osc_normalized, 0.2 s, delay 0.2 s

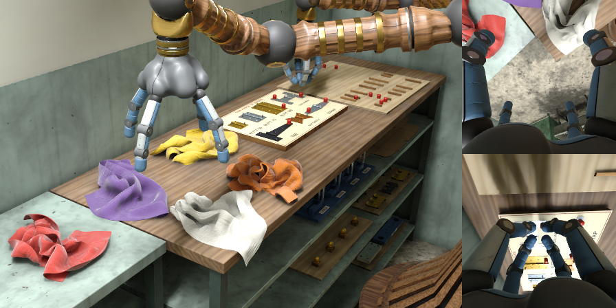R 673 -212 81, 0 0 -100, -61 80 0, 21, tips 0 -21 179, 21 0 179, 0 20 178, -20 0 179. L 520 800 259, 0 0 -100, 0 -100 0, 195, tips 0 110 179, 110 0 179, 0 -110 179, -110 0 179. Base. Camera -95 1694 746, 43 -79 -43, -87 -49 2

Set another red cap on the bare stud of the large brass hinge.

[0.010, -0.297, 0.001, 0.000, 0.000, 0.000, 0.78, 0.000, 0.000, 0.000, 0.000, 0.000, 0.000, 0.000, 0.000, 0.000, 0.000, 0.000, 0.000, 0.000, 0.000, 0.000, 0.000, 0.000, 0.000, -1.00, 0.000, 0.000, 0.000, 0.000, 0.000, 0.000, 0.000, 0.000, 0.000, 0.000, 0.000, 0.000, 0.000, 0.000, 0.000]
